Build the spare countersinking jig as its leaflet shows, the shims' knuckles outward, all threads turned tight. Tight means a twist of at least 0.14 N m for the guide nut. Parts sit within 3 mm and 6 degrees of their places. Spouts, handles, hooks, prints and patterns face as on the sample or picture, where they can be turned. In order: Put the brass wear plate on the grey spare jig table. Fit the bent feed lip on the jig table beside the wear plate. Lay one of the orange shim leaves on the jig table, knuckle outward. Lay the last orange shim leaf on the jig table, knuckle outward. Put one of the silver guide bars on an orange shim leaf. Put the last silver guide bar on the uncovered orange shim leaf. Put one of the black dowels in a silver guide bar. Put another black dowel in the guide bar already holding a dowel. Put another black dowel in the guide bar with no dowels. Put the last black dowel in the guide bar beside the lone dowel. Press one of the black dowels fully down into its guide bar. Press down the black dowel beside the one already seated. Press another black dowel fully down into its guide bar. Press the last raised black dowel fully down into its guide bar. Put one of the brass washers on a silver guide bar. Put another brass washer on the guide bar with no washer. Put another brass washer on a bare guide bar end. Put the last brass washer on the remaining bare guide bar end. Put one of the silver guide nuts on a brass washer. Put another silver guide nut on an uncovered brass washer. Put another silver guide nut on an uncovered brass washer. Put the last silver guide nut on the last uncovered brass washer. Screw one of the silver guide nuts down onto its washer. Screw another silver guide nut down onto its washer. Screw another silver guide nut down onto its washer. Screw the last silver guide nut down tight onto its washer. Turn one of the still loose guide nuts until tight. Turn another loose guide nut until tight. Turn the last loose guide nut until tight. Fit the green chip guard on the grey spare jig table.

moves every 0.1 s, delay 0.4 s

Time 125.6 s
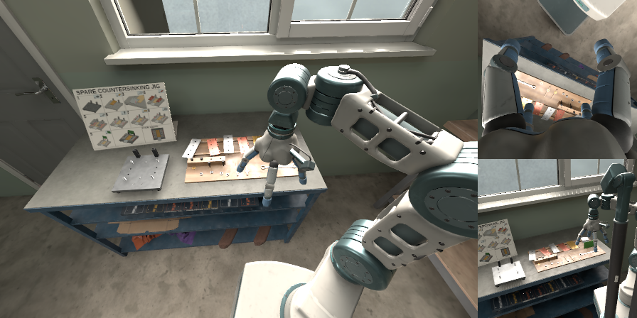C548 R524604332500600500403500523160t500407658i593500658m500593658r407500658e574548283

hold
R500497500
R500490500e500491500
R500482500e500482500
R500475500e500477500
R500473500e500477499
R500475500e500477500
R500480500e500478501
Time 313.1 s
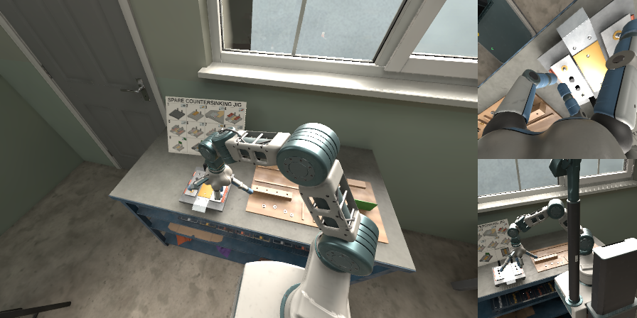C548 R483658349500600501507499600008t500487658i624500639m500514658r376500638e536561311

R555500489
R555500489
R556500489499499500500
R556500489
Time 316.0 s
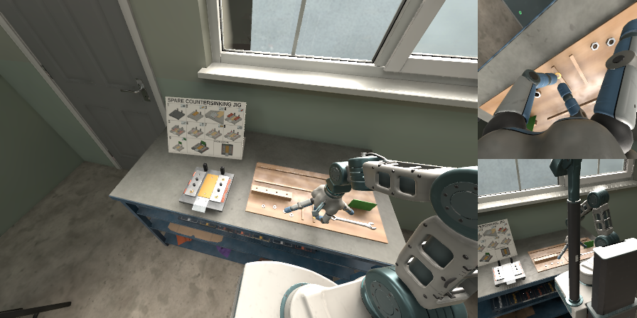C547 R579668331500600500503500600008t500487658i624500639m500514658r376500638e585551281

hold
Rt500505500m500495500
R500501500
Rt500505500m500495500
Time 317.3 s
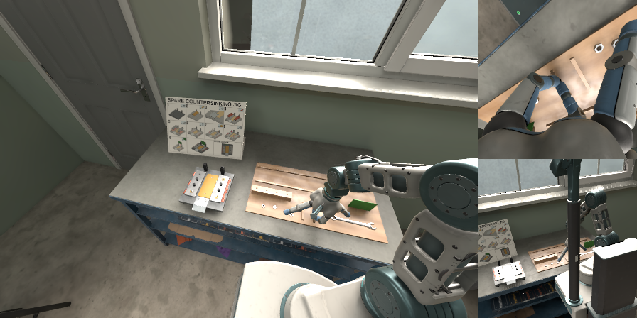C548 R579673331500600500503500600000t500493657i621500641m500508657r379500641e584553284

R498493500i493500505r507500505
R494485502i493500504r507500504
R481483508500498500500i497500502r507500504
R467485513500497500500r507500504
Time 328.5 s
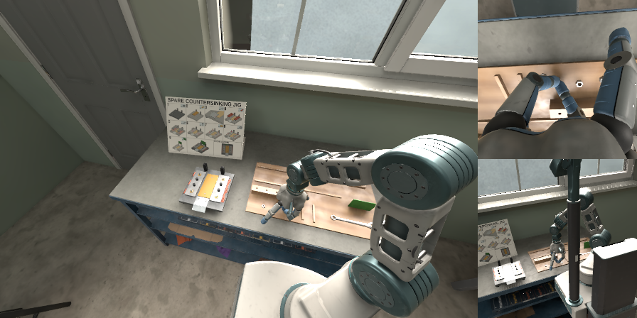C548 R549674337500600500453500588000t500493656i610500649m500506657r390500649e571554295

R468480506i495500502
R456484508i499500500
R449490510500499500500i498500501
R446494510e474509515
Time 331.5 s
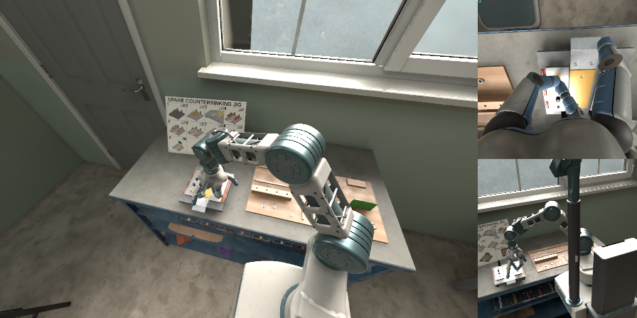C548 R475662351500600500452500588000t500493656i597500656m500506657r402500656e529565314

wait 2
Rt500520487i501500499m500470477r499500500
Rt500511493i511500494m500481487r490500495
Rt500499499i515500491m500498497r482500489
Rt500493501i520500487m500507501r484500490
Ri517500488r486500490
Ri514500490r489500492
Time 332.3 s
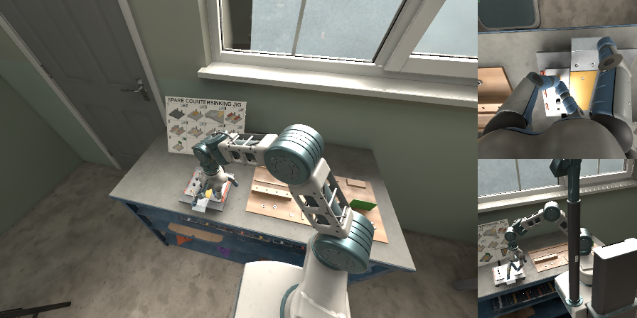C548 R475664351500600500452500588000t500493656i598500656m500506657r402500655e528565315

Rr491500493
Rr493500495
hold
hold
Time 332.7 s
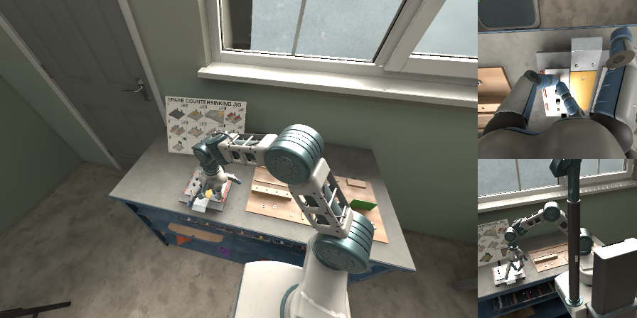C548 R475664351500600500452500588003t500488657i616500645m500510657r386500646e528566315

R501491500
R505482499
R519479496
R534482492
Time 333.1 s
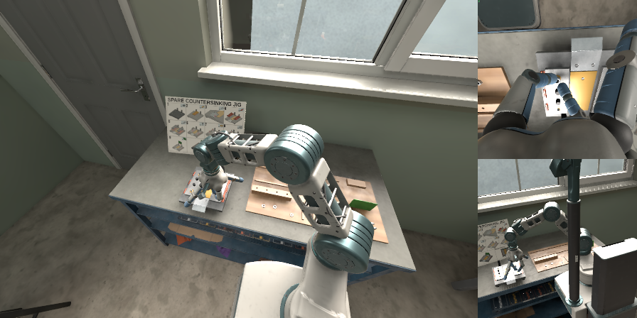C548 R475664351500600500452500588008t500486657i624500638m500513658r376500639e528566315

R546487490
R553493488
R555498488
R556500488
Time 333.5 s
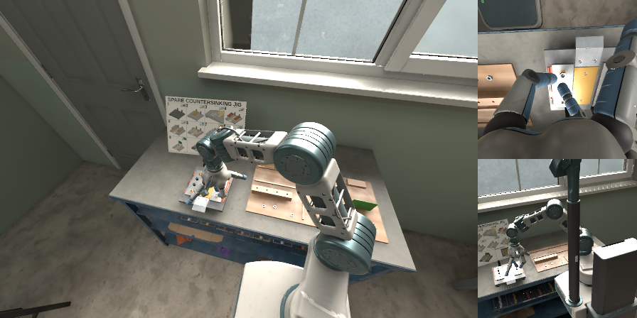C548 R483657349499600500452500588008t500486657i624500638m500513658r376500638e536561311

R556501488
R556501487500501499500
R556501487
R556501488
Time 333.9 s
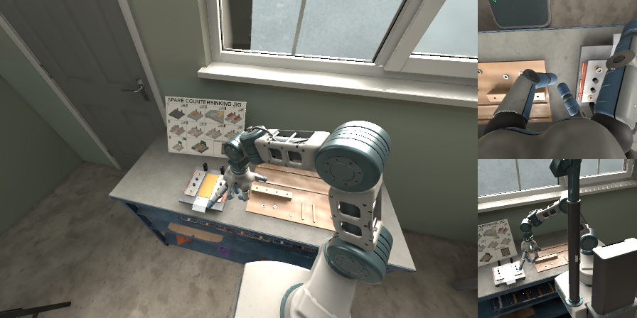C548 R503655345499600500452499587008t500486657i624500638m500513658r376500638e549556304

R556501488
R555501488
R549503489
R542506490
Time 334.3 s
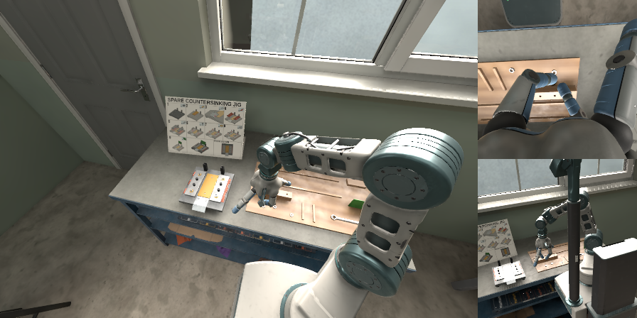C548 R527655340499600501452499588008t500486657i624500638m500513658r376500638e564551294

R529509494
R518510496
R508507498
R502502500500501500500
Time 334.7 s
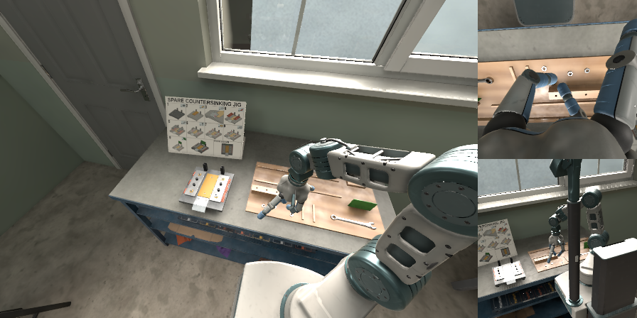C548 R551657334499600500452499588008t500486657i624500638m500513658r376500638e577549282

hold
hold
R500500500
hold
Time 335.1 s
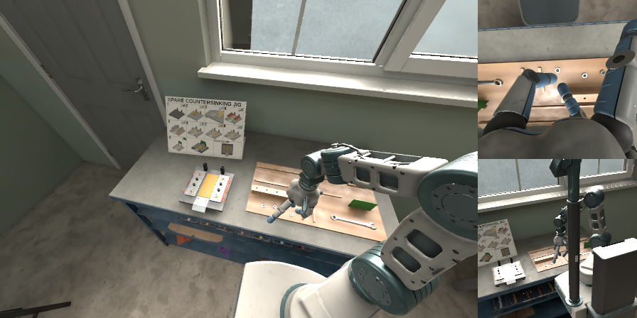C548 R556660333500600500452500588008t500486657i624500638m500513658r376500638e579549282

hold
R500507500
R500515500
R500520500e495506512
R500521499e495507512
R500520499e495506512
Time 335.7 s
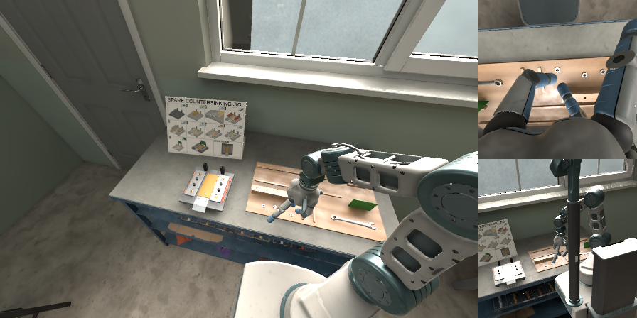C548 R555660333500600500453500588008t500486657i624500638m500513658r376500638e579549282

R499517500e495505512
R500513500e496503509
R500508500
R500504500
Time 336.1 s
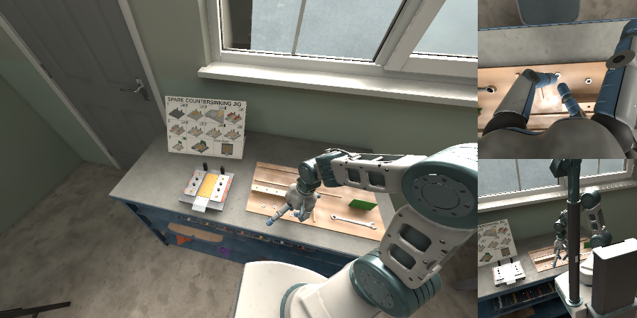C548 R555668333500600500453500588008t500486657i624500638m500513658r376500638e576551287

hold
hold
hold
Rt500505500m500494500
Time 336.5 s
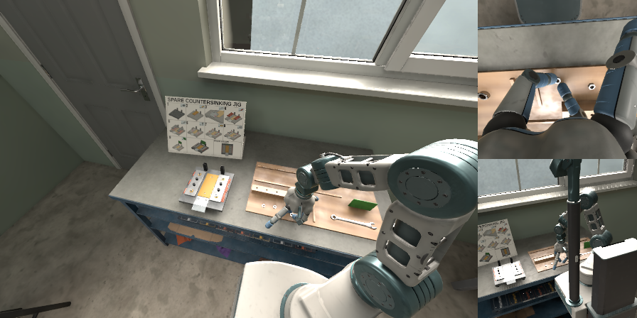C548 R555673333500600500453500588008t500486657i624500638m500513658r376500638e575553291

hold
Rt500505500
Rt500504498m500494496
Rt500507496i498500502m500489494r502500502
Rt500507496i497500503m500489494r503500503
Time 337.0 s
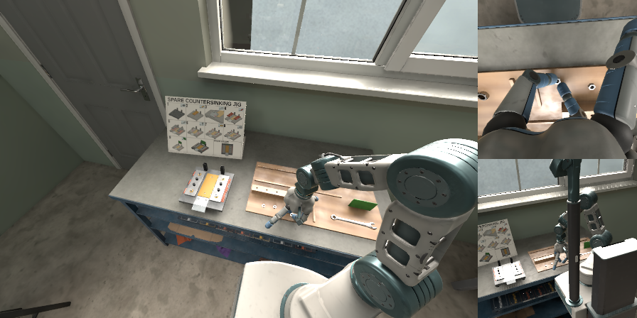C548 R555673333500600500453500588004t500488658i624500638m500511658r376500638e575553291

Rt500507497i496500504m500489495r504500504
Rt500507497i496500503m500488494r504500504
Rt500508496i497500503m500487493
Rt500509495i497500502m500486492r503500502
Ri495500504m500485491r502500502
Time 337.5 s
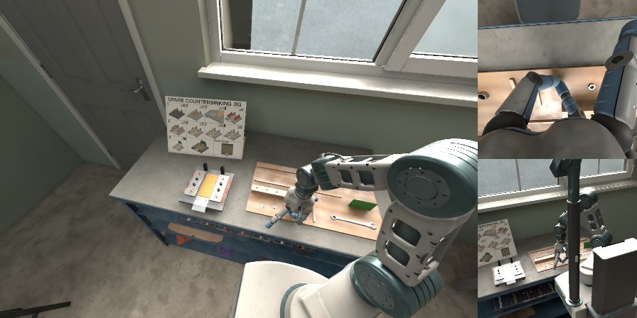C548 R555673333500600500453500588000t500492657i620500642m500507657r380500641e575553291

R500496500t500510494m500484490r502500502
R499487500t500511494i494500504m500483489r505500504
R491480504t500512493m500482488r503500502
R479476510i496500503m500481488
R466478517t500513492i495500503m500480486r501500501
R456483521t500514492i495500503m500479486r504500503
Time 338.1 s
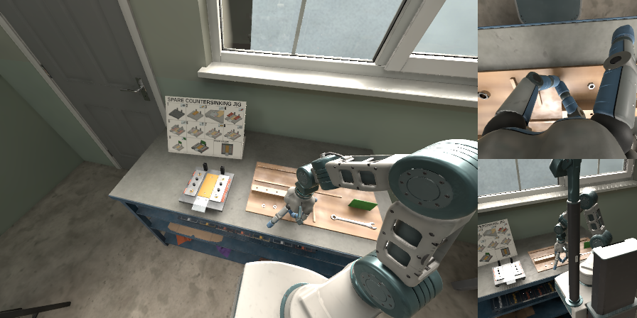C548 R555672333500600500453500588000t500493657i615500646m500506657r383500644e575552290

R450488523t500514491m500477485r505500504
R448491524500499500500t500515491i497500502m500477484r502500502
R448493525t500509494i492500504m500484490r505500504
R449493525t500503498m500494496r506500504e471511525
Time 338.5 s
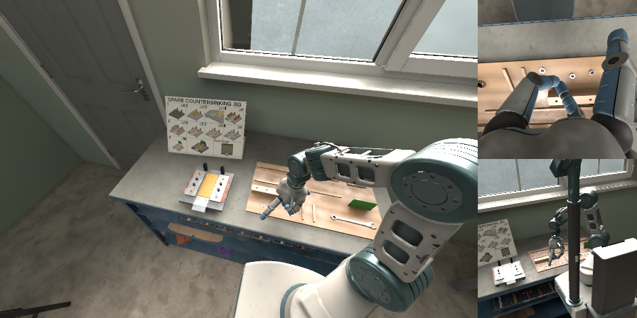C548 R542662340500600500453500588000t500493656i608500650m500506657r386500647e571551291

R448493524t500500499i493500504m500498498r501500501e470515524
R449493523t500500499i501500500m500499498r496500497e468514524
R448493524i506500497r493500495
R448493525500499500500i509500495r493500495
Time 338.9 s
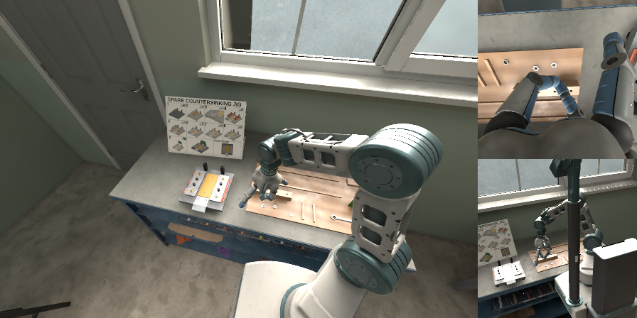C548 R520658350500600500452500588000t500492656i602500654m500506657r392500651e559555302

R449493524t500501500i508500495r495500496
R449493524i506500496r496500497
R449493524t500500501i517500487m500500501r490500491
R448494524t500501501r491500492
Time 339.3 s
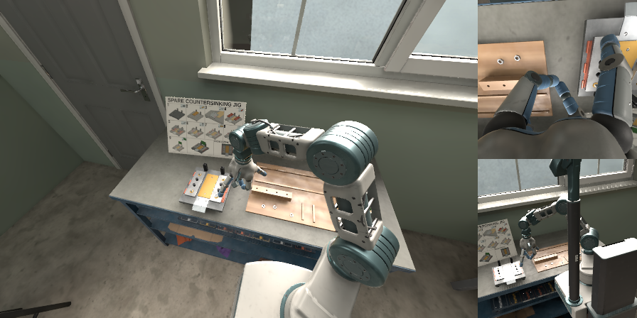C548 R501656359500600500452500588000t500491656i603500653m500508656r388500648e548560310

R448497524501499501500t500498501m500503501
R448501524t500506495i502500498m500489493r499500500
R453507522t500515490i495500504m500477484r506500505
R461515519t500521486i493500505m500469477
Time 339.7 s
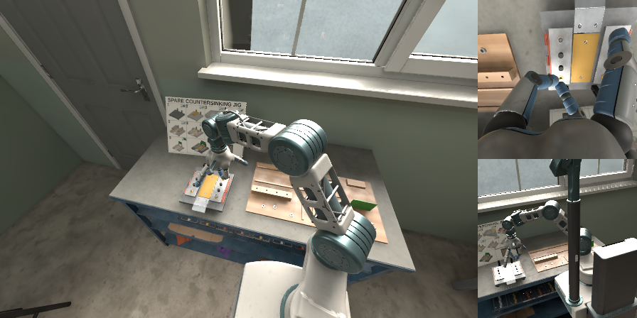C548 R479653369500600499452501587000t500491657i615500645m500508657r381500643e531567321

R473519513t500514492i493500505m500478485r507500506
R486520507t500507496i493500505m500487492r507500505
R496515503t500500499i493500505m500497497r507500505
Rt500498501i493500505m500501500r507500505
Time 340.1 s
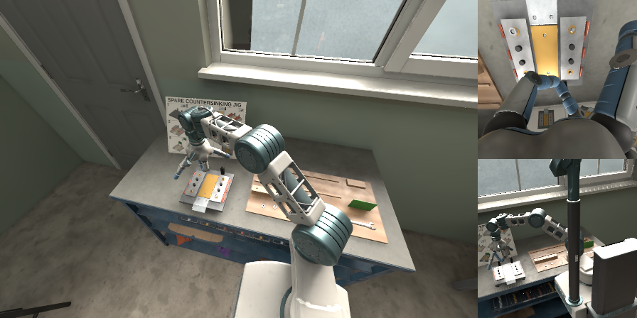C548 R456656379500600499451501587000t500493655i619500642m500506655r381500642e509579332

Rm500501500r507500505
Rt500499500r505500503
Rt500503498i500500501m500495497r501500500
R500500500t500511492m500482488r498500499
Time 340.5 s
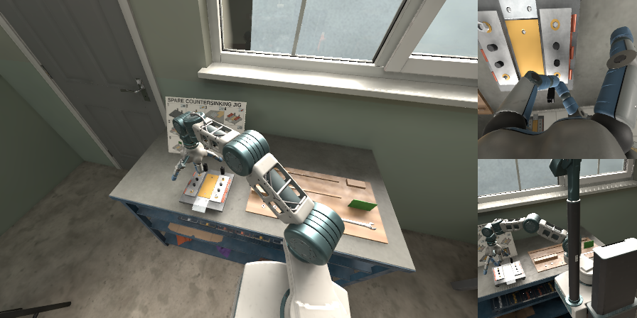C548 R453662381500600500451500587000t500492655i612500647m500507655r388500647e505584333

Rt500519487i497500502m500472478r501500501
Rt500513492i493500504m500480486r507500504
Rt500506497i493500504m500490493
Rt500499500i492500504m500499499r508500504
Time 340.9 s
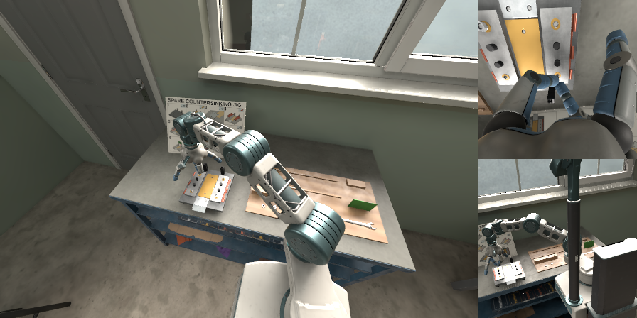C548 R453662381500600500451500587000t500491655i609500650m500507655r393500651e505583333

Rt500496501i493500503m500504501
Ri499500500r500500499
Rt500498501i505500497r495500497
Rt500509496i510500495m500488493r491500495
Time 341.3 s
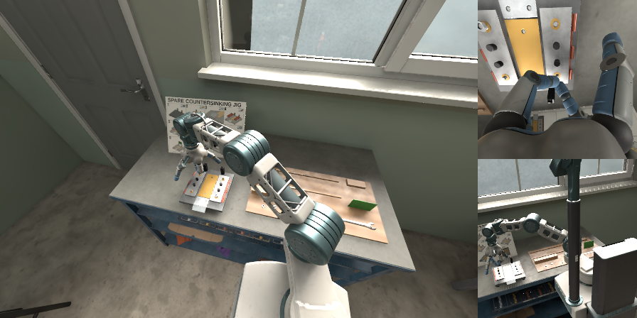C548 R453662381500600500451500587000t500492655i604500653m500506654r398500654e505584333

Rt500517490i506500497m500475483r494500497
Rt500519488i499500500m500472480r501500500
Rt500511493i492500504m500482488r508500504
Rt500505497m500492495
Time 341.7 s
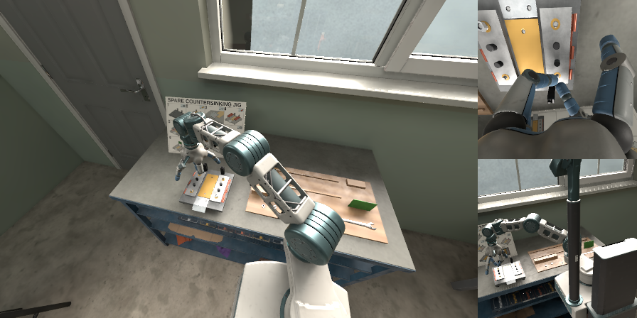C548 R453662381500600500451500587000t500490655i604500653m500508654r396500652e505584333

Rt500499501i492500504m500501501r508500504
Rt500497502i494500503m500504502r506500503
Rt500497501i503500499r497500499
Ri508500496r492500496
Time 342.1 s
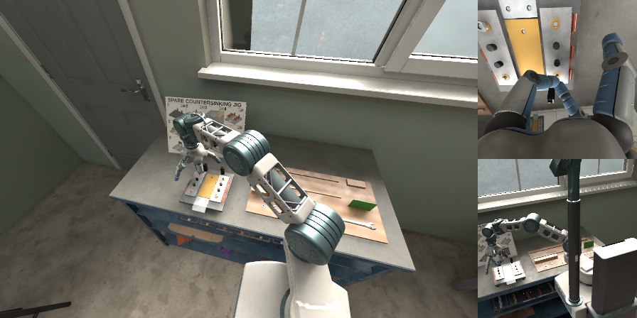C548 R453662381500600500451500587000t500492654i601500654m500505653r399500654e505584333

Rt500508495i512500494m500488492r488500494
Rt500517490i507500496m500476483r493500496
Rt500519488i499500500m500473480r501500500
Rt500512494i492500504m500483489r508500504
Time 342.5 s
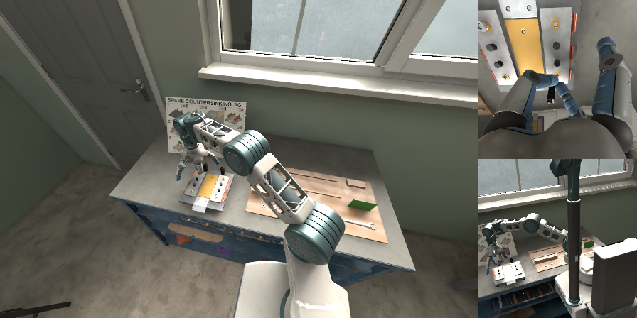C548 R453662381500600500451500587001t500489656i598500655m500509655r402500655e505584333

Rt500505498m500492495
Rt500499501i492500504m500501501r508500504
Rt500496502i494500503m500504502r506500503
Ri503500499r497500499
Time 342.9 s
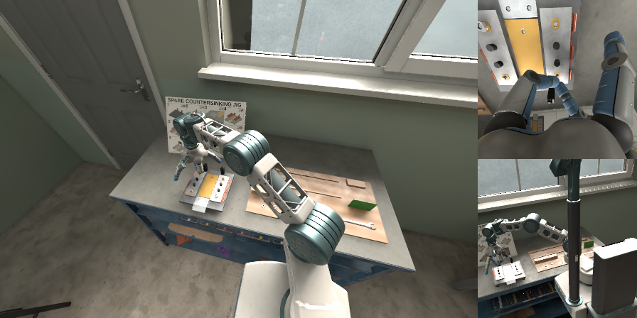C548 R453662381500600500451500587000t500492654i604500653m500505653r396500653e505584333

Rt500499500i509500495m500501500r491500495
Rt500509495i511500494m500487492r489500494
Rt500518489i506500496m500475482r494500496
Rt500518488i498500501m500474481r502500501
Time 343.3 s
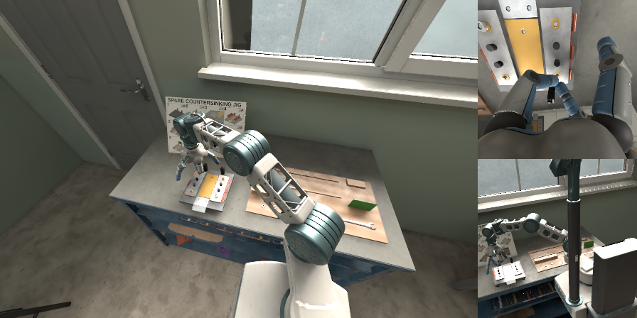C548 R453662381500600500451500587000t500489656i597500656m500508655r403500656e505584333

Rt500511493i492500504m500484489r508500504
Rt500504498m500493496
Rt500498501i492500504m500502501r508500504
Rt500496502i496500502m500504502r504500502
Ri504500498r496500498
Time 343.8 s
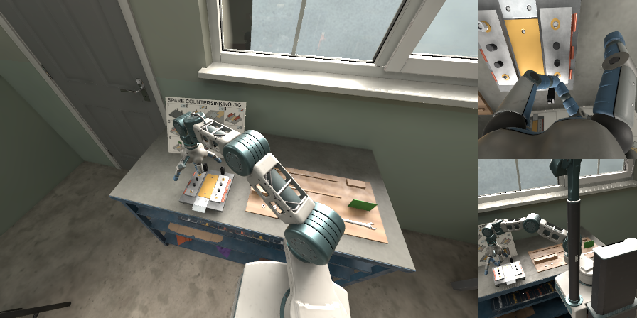C548 R453662381500600500451500587000t500492654i606500651m500505653r394500651e505584333

Rt500500499i510500495m500500499r490500495
Rt500511494i511500494m500486491r489500494
Rt500519489i505500497m500474482r495500497
Rt500517490i496500502m500476483r504500502
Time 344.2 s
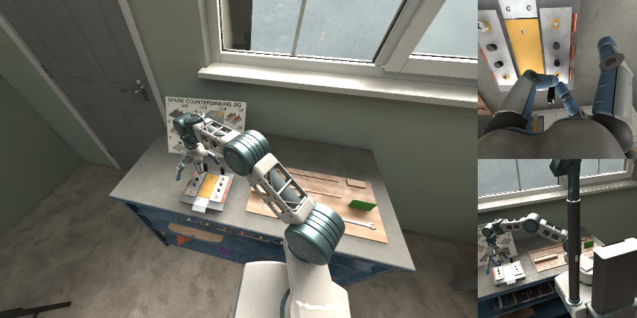C548 R453662381500600500451500587000t500490655i597500656m500507654r403500656e505584333

Rt500510494i492500504m500485490r508500504
Rt500504498m500494496
Rt500497502i492500504m500503502r508500504
Rt500496502i496500502m500504502r504500502
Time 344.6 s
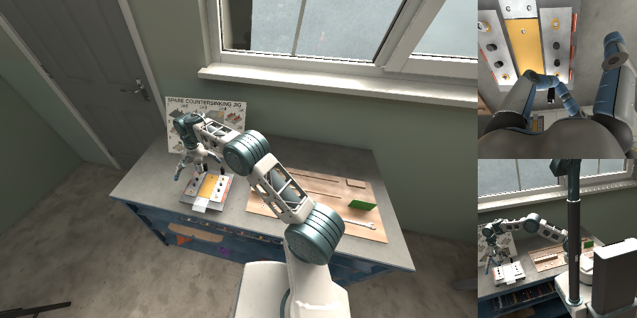C548 R453662381500600500451500587000t500492654i607500651m500505653r394500651e505584333

Ri504500498m500504502r496500498
Rt500501499i510500495m500499499r490500495
Rt500511494i511500494m500485491r489500494
Rt500520488i505500497m500473481r495500497
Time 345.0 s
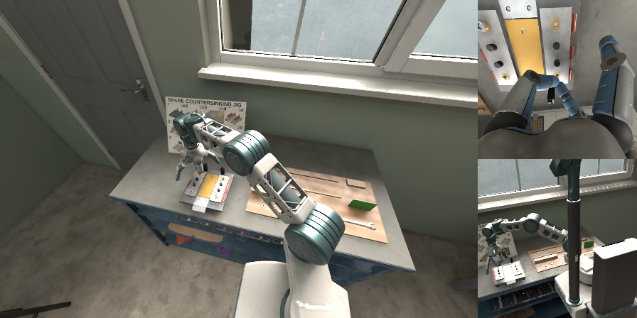C548 R453662381500600500451500587000t500491655i599500655m500506653r401500655e505584333

Ri496500502r504500502
Rt500510494i492500504m500484490r508500504
Rt500504498m500493496
Rt500498501i492500504m500502501r508500504
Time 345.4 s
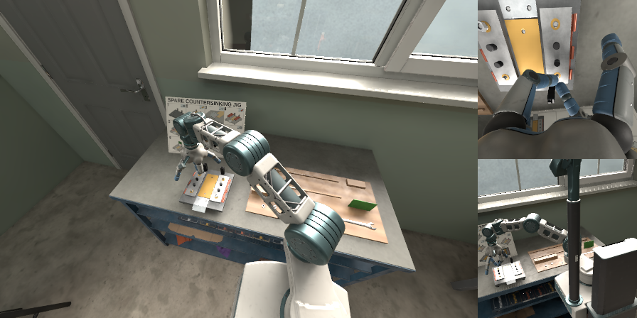C548 R453662381500600500451500587000t500491655i605500652m500507653r395500652e505584333

Rt500497502i497500502m500504502r503500502
Rt500497501i504500498r496500498
Rt500500499i510500495m500499500r490500495
Rt500510494i511500494m500485491r489500494
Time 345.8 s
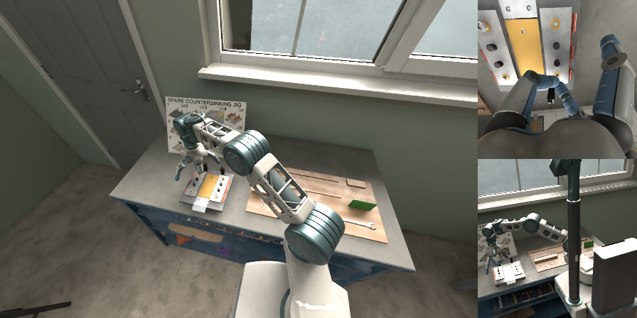C548 R453662381500600500451500587000t500492654i600500654m500506653r400500654e505584333

Rt500519488i505500497m500474481r495500497
Ri496500502m500475482r504500502
Rt500510494i492500504m500485489r508500504
Rt500504499m500493496
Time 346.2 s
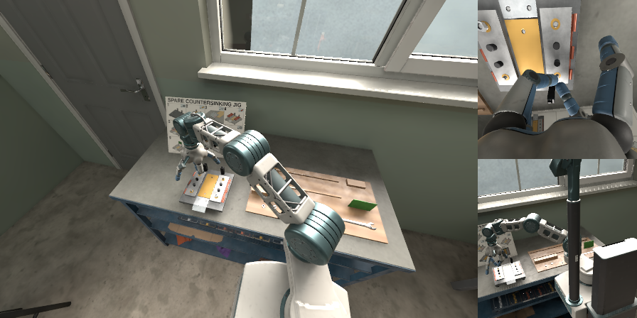C548 R453662381500600500451500587001t500489656i601500654m500509655r399500654e505584333

Rt500497502i492500504m500503501r508500504
Rt500496502i496500502m500504502r504500502
Ri504500498r496500498
Rt500501500i510500495m500499500r490500495
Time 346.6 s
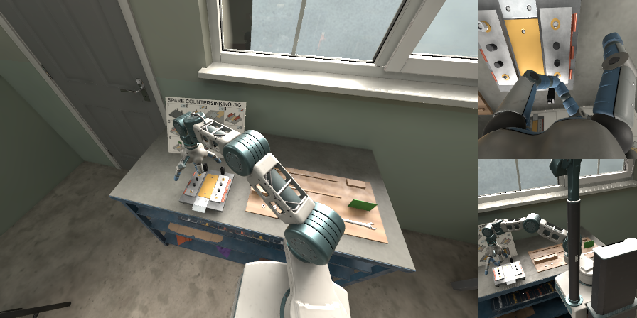C548 R453662381500600500451500587000t500492654i601500654m500505653r399500654e505584333

Rt500511495i511500494m500486492r489500494
R501498499t500495501i518500488m500508502r482500488
R504492498
R512488494i512500491r488500491e513492495
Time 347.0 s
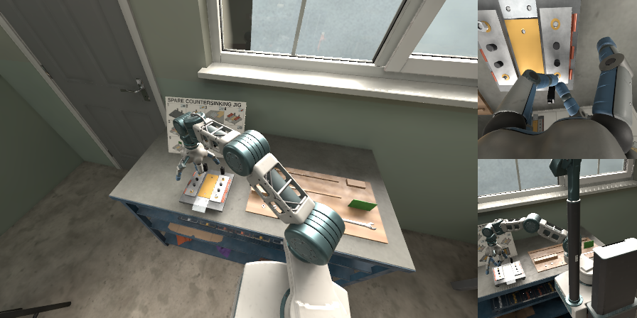C548 R453662381500600500451500587001t500489656i597500656m500509655r403500656e505584333

R524489489t500497501i507500495m500504502r493500495
R536494484t500500501
R544496480i503500498r497500498
R548498477t500501500i503500497m500499500r497500497
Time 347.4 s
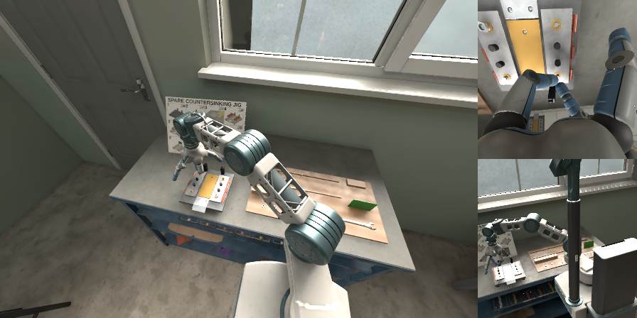C548 R453660381500600500451500587005t500487656i614500646m500511655r386500646e506583333

R550499476t500501500m500499500
R550499477499501500500t500501500i502500498m500499500r498500498
R549499477t500501500m500499500
R549499477
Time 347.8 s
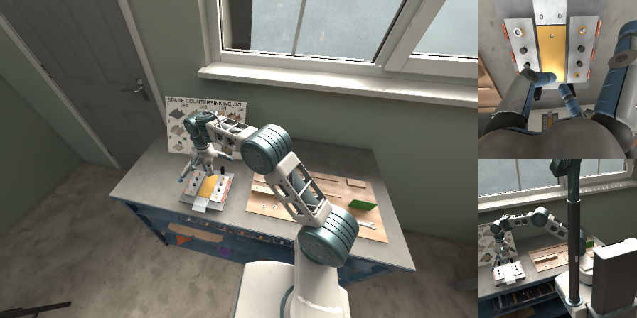C548 R469657374499600501451499587012t500484658i622500640m500516657r378500640e523571325

R549499477t500501500m500499500
R549499477
R549500477499501499500
R549500477
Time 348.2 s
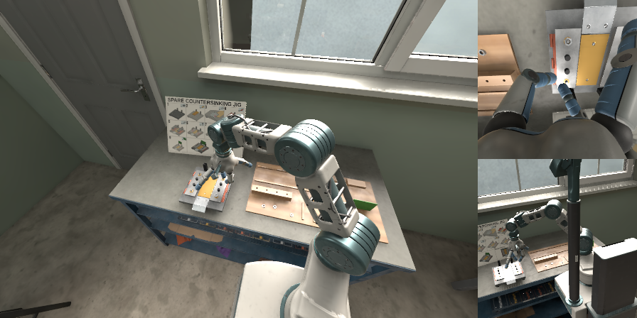C548 R488657365499600501451499587010t500485658i624500638m500515657r376500638e536564318

R549499477
R549499477
R549499477
R549500477
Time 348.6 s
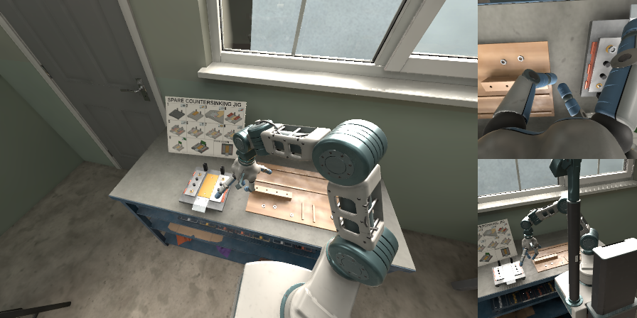C548 R509657355499600500452499588009t500486658i624500638m500514657r376500638e552557308

R548500477500501499500
R546501478
R541502481
R532505485
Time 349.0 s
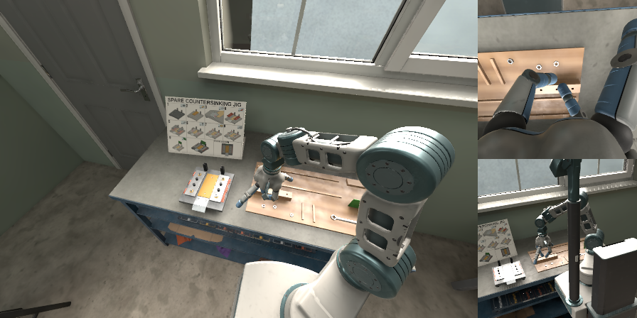C548 R530656345499600500452499588009t500486658i624500638m500514657r376500638e566552296

R521508490
R512509495
R505505499
hold
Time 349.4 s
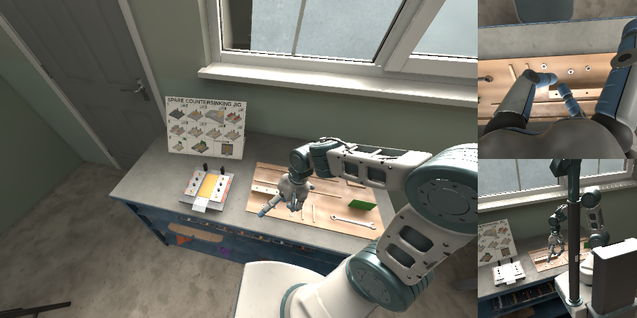C548 R551657335500600501453499588008t500486658i624500638m500514657r376500638e578549282

R500500500
hold
hold
hold
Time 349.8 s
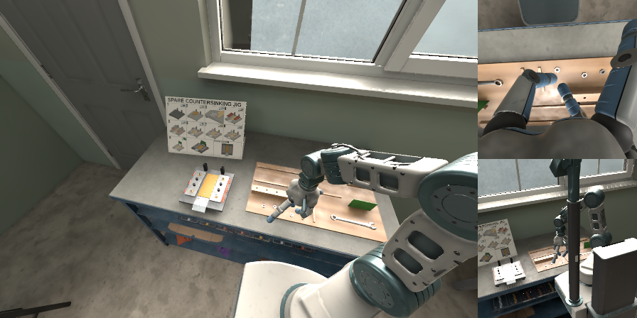C548 R555660333500600500453500588008t500486658i624500638m500514657r376500638e579549282

hold
R500507500
R500515500
R500520500
R500521500
R500520499
R500517499
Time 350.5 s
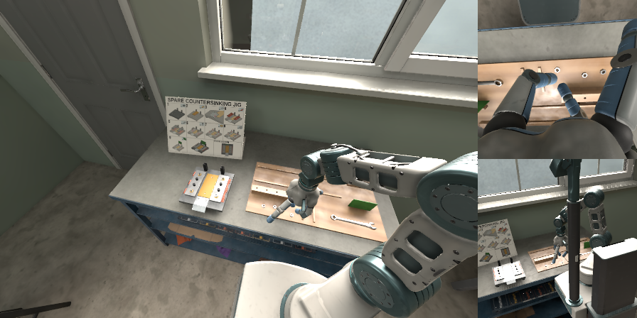C548 R555661333500600500453500588008t500486658i624500638m500514657r376500638e578550283

R500512500
R500508500
R500504500
hold
